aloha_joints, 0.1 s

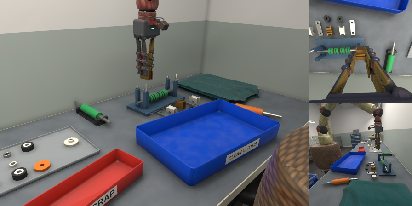R joints 5 35 23 66 0 56 -15, 746 -63 188, 1 0 -100, -17 99 0, 25. Torso joints 246. Base. Camera 28 470 434, 72 -58 -39, -62 -79 2
[0.088, 0.605, 0.403, 1.145, 0.000, 0.969, -0.261, 0.19, 0.246, 0.000, 0.000, 0.000]

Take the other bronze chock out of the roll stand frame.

[0.087, 0.490, 0.473, 1.286, 0.000, 0.881, -0.260, 0.10, 0.246, 0.000, 0.000, 0.000]
